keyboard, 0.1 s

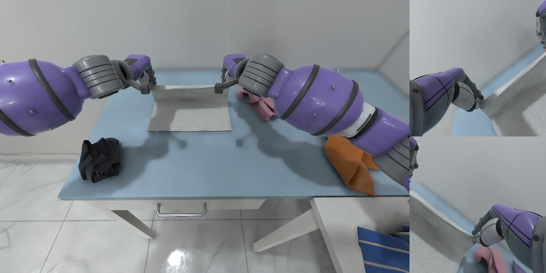R 71 330 484, -6 91 42, -14 -43 89, 0, tips 15 42 124, 22 55 126, 3 51 124, -13 47 122. L -171 329 479, 6 90 42, -12 43 -90, 0, tips 15 -37 125, 21 -52 126, 4 -51 126, -13 -47 122. Base. Head 0 52. Camera 1264, 0 78 62, 100 0 0

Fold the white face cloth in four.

R> f4 s9 L> f4 s9
